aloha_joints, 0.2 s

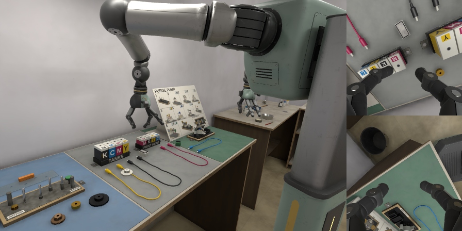R joints 107 56 -125 114 -67 0 -24, 462 -312 147, 1 0 -100, -98 18 -1, 50, tips 0 -35 145, 23 103 129, 0 33 147, -23 101 131. L joints 97 57 -116 102 -70 0 34, 492 352 125, -1 0 -100, 18 98 0, 34, tips 0 27 145, 23 -102 129, 0 -25 146, -23 -103 129. Torso joints 828. Base. Camera -362 702 427, 82 -51 -26, -51 -86 7
[1.699, 1.000, -2.024, 1.788, -1.225, 0.003, 0.593, 0.27, 0.000, 0.027, 0.145, 0.023, -0.102, 0.129, 0.000, -0.025, 0.146, -0.023, -0.103, 0.129, 1.869, 0.973, -2.179, 1.994, -1.167, -0.003, -0.418, 0.40, 0.000, -0.035, 0.145, 0.023, 0.103, 0.129, 0.000, 0.033, 0.147, -0.023, 0.101, 0.131, 0.828, 0.000, 0.000, 0.000]

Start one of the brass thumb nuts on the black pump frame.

[1.711, 0.985, -2.057, 1.591, -1.200, 0.073, 0.563, 0.27, 0.000, 0.026, 0.145, 0.023, -0.102, 0.129, 0.000, -0.025, 0.146, -0.023, -0.103, 0.129, 1.869, 0.973, -2.179, 1.995, -1.167, -0.004, -0.417, 0.40, 0.000, -0.035, 0.145, 0.023, 0.103, 0.129, 0.000, 0.033, 0.147, -0.023, 0.103, 0.129, 0.828, 0.000, 0.000, 0.000]
